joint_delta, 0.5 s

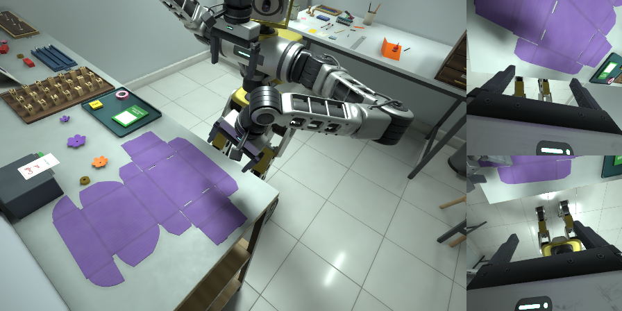R joints 131 6 -83 93 -48 97 -88, 274 51 278, 0 0 -100, 0 -100 0, 110. L joints 103 54 -91 106 -65 81 -124, 419 164 128, -3 -37 -93, 8 -93 37, 110. Torso joints 325. Base. Camera 820 420 618, -59 -36 -72, -59 80 9

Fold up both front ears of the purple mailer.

L543485480481408636400500 B500500500
